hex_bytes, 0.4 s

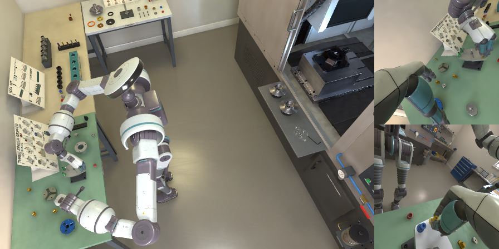R -802 1700 747, 0 100 0, 83 0 -55, 1, tips 21 42 153, 24 71 156, 9 55 80. L -780 1610 465, -1 100 0, 95 1 -31, 119, tips 21 14 152, 30 -130 154, 6 -130 154. Base. Camera 1805, -4 84 53, 100 5 0

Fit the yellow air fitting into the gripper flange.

8007FF84C800800800FFF800800800800800800800800800800800800800800800000800800800800800800800800800800800800
